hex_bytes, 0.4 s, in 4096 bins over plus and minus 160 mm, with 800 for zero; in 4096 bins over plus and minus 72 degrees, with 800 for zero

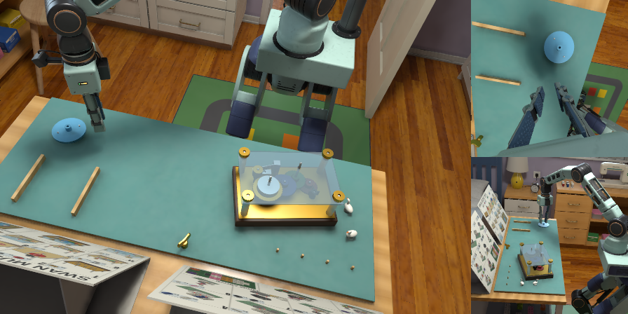R -270 673 619, 1 100 0, -24 0 97, 28. Base. Camera 772, 7 79 61, 100 -9 0

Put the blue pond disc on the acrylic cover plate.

B819FC8BC8037F8689CB8800800800
